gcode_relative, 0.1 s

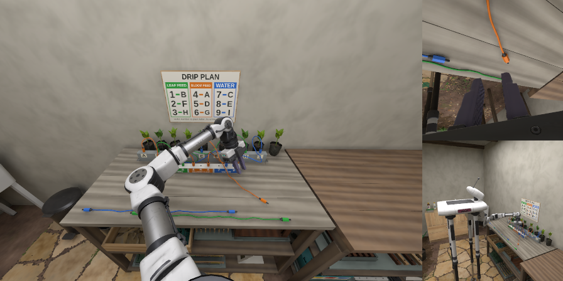R 720 -138 959, -30 -39 -87, 66 -75 11, 24. Base. Head 0 34. Camera 258 0 1436, 83 0 -56, 0 -100 0

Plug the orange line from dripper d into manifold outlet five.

G91 G1 X-8.6 Y-19.7 Z-16.1 A-1.6 B4.4 C2.0 S23.8
